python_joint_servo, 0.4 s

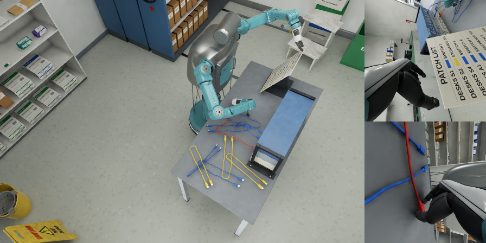R joints 60 36 -81 98 109 -89 -152, 297 -95 814, -18 58 -80, -96 -28 1, 14, tips 15 26 124, 16 68 126, 6 43 74. L joints 92 66 -51 107 84 -76 -33, 539 326 1181, 50 27 -82, -48 88 0, 46, tips 15 -5 124, 15 -88 126, 6 -44 74. Torso joints 295. Base. Camera 739 -1249 2526, -36 39 -85, 82 57 -9
right.servo_j([1.054, 0.629, -1.419, 1.704, 1.898, -1.547, -2.660])
right.gripper.move(0.014)
right.move_thumb(0.015, 0.026, 0.124)
right.move_index(0.016, 0.068, 0.126)
right.move_middle(0.006, 0.043, 0.074)
left.servo_j([1.597, 1.150, -0.884, 1.871, 1.466, -1.324, -0.573])
left.gripper.move(0.046)
left.move_thumb(0.015, -0.005, 0.124)
left.move_index(0.015, -0.088, 0.126)
left.move_middle(0.006, -0.044, 0.074)
torso.move(0.295)
base.move(0.000, 0.000, 0.000)

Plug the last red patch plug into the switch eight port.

right.gripper.move(0.003)
right.move_thumb(0.015, 0.033, 0.124)
right.move_index(0.017, 0.057, 0.125)
right.move_middle(0.006, 0.044, 0.074)
